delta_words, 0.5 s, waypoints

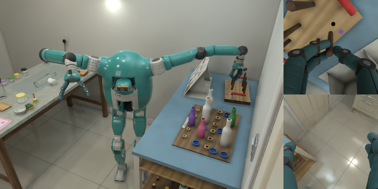R -378 688 1139, 19 65 -74, -97 0 -25, 126, tips 0 -75 146, 12 74 147, -12 74 147. L 710 862 1675, -1 99 12, -92 3 -38, 3, tips 0 12 145, 12 -9 147, -12 -9 146. Base. Camera 1037, -1 51 86, 100 1 0

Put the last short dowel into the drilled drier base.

R right 0t500500500i500500500m500500500 L left 2 down 36 near 12 tipnear 1 tipright 1 close 3t500495498i500504498m500503499 B500500500
